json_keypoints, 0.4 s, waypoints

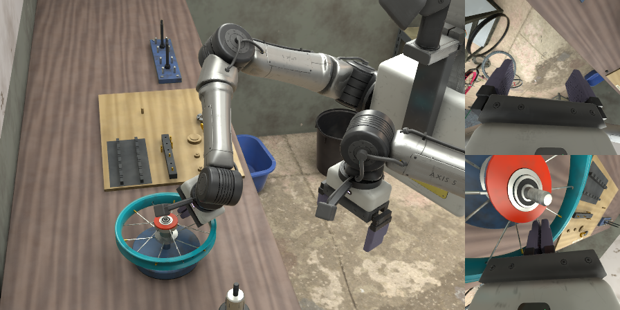R 561 -240 937, 0 -61 -79, 3 -79 61, 2. L 500 136 1140, 0 0 -100, 0 -100 0, 94. Base. Camera 1157 561 1830, -54 -60 -60, -77 64 5
{"right": {"points": [561.8, -166.3, 1031.7, 561.0, -230.8, 929.8, 561.7, -248.4, 943.4]}, "left": {"points": [499.8, 136.0, 1259.8, 499.8, 79.0, 1139.9, 499.8, 193.0, 1139.8]}, "base": [0.0, 0.0, 0.000]}

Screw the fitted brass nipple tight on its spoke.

{"right": {"points": [571.3, -232.2, 1054.9, 558.9, -230.7, 935.1, 563.1, -250.6, 936.1]}, "left": {"points": [499.7, 135.9, 1259.8, 499.8, 78.8, 1139.8, 499.7, 192.8, 1139.7]}}
